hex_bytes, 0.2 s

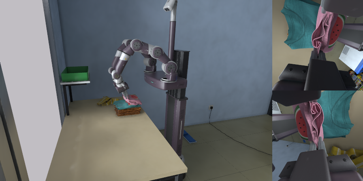R -115 473 1445, 42 91 3, -87 41 -29, 8. L -80 475 1326, 34 91 22, 87 -40 29, 7. Base. Camera 639, 0 30 95, 100 0 0

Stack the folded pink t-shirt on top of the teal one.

8018B9809800800800F487FE74780A800800800ED8800800800
